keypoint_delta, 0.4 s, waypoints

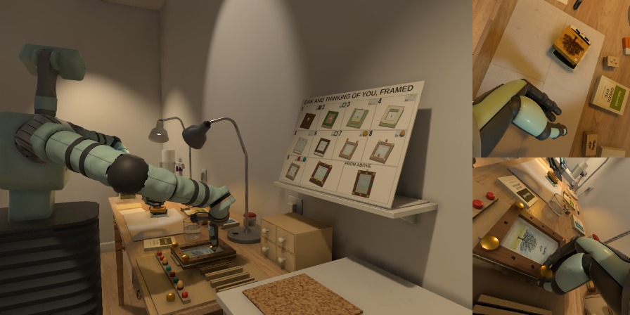R -76 376 947, -1 100 0, -13 0 99, 15, tips 13 23 104, 18 52 106, 3 49 105. L -357 332 1386, 88 42 23, 47 -85 -24, 13, tips 10 -16 105, 17 -43 105, 3 -42 105. Base. Camera 445, 0 9 100, 100 1 0

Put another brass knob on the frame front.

R554508549504500514501500483t502517495i500489496m501495498 L500501501498503500503495498t500500500i500501500m500501500 B500500500
